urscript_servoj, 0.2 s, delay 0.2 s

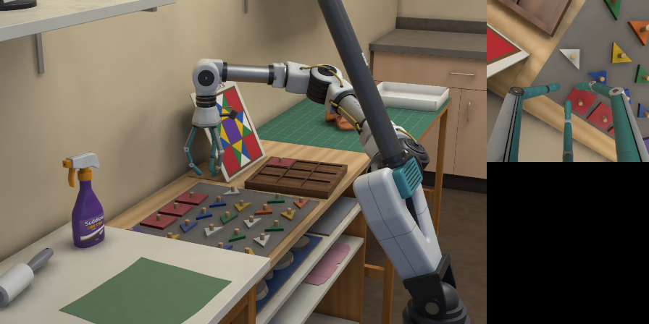R joints 144 36 -110 70 -69 95 114, 734 -202 841, -1 0 -100, -11 99 0, 35, tips 0 -24 199, 21 12 199, -20 12 199. Torso joints 70. Base. Camera -256 1702 1590, 40 -86 -32, -91 -42 0
servoj([2.5055, 0.6340, -1.9263, 1.2137, -1.1964, 1.6642, 1.9817])
rq_move(203)
set_thumb([0.000, -0.024, 0.199])
set_index([0.021, 0.012, 0.199])
set_middle([-0.020, 0.012, 0.199])
set_torso([0.070])
set_base([0.000, 0.000, 0.0000])

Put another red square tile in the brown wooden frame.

servoj([2.4390, 0.5077, -1.9183, 1.1461, -1.1884, 1.6059, 2.0361])
rq_move(204)
set_index([0.021, 0.013, 0.199])
set_middle([-0.021, 0.012, 0.199])
